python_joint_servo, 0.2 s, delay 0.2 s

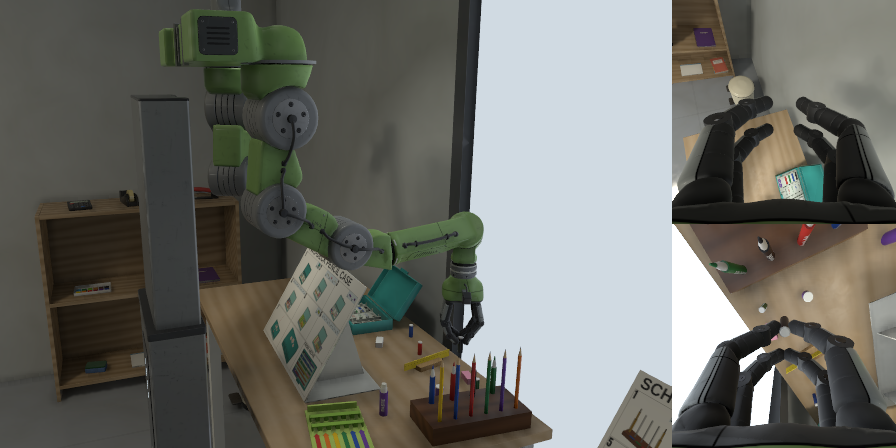R joints -4 -6 53 47 141 115 -9, 521 -165 901, 1 -1 -100, -90 43 -1, 6, tips 18 -10 147, 18 12 147, -18 6 146, -18 -6 146. L joints 55 -5 79 79 131 132 -118, 379 621 1322, 42 61 -67, 90 -35 25, 25, tips 18 21 147, 18 -20 147, -18 -20 147, -18 20 147. Torso joints 833. Base. Camera -227 -1258 1489, 36 90 -24, 93 -37 0
right.servo_j([-0.076, -0.100, 0.928, 0.821, 2.466, 2.014, -0.149])
right.gripper.move(0.006)
right.move_thumb(0.018, -0.010, 0.147)
right.move_index(0.018, 0.012, 0.147)
right.move_middle(-0.018, 0.006, 0.146)
right.move_ring(-0.018, -0.006, 0.146)
left.servo_j([0.954, -0.088, 1.371, 1.375, 2.291, 2.300, -2.066])
left.gripper.move(0.025)
left.move_thumb(0.018, 0.021, 0.147)
left.move_index(0.018, -0.020, 0.147)
left.move_middle(-0.018, -0.020, 0.147)
left.move_ring(-0.018, 0.020, 0.147)
torso.move(0.833)
base.move(0.000, 0.000, 0.000)

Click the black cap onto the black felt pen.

right.servo_j([0.086, -0.198, 1.099, 0.847, 2.371, 2.180, -0.398])
right.gripper.move(0.000)
right.move_thumb(0.018, 0.002, 0.142)
right.move_index(0.018, -0.006, 0.139)
right.move_middle(-0.018, -0.006, 0.139)
right.move_ring(-0.018, 0.006, 0.139)
left.servo_j([0.954, -0.088, 1.371, 1.374, 2.291, 2.300, -2.066])
left.move_index(0.018, -0.021, 0.147)
left.move_middle(-0.018, -0.021, 0.147)
left.move_ring(-0.018, 0.021, 0.147)
